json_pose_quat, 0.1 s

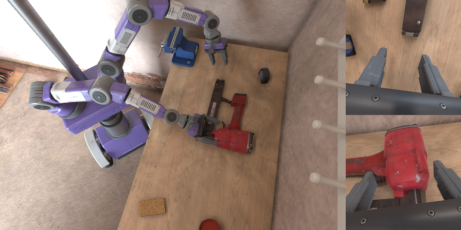R 555 429 83, 63 67 -39, 74 -67 6, 94. L 270 637 133, 37 10 -92, -68 -64 -35, 54. Camera 796 155 1084, -38 14 -91, 49 87 -8
{"right": {"position": [0.555, 0.429, 0.083], "rotation": [0.202, -0.755, -0.354, -0.513], "gripper": 0.094}, "left": {"position": [0.270, 0.637, 0.133], "rotation": [0.126, -0.893, 0.405, -0.151], "gripper": 0.054}}

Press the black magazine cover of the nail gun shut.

{"right": {"position": [0.539, 0.406, 0.109], "rotation": [0.201, -0.757, -0.351, -0.513]}, "left": {"position": [0.266, 0.625, 0.154], "rotation": [0.124, -0.894, 0.405, -0.148], "gripper": 0.086}}
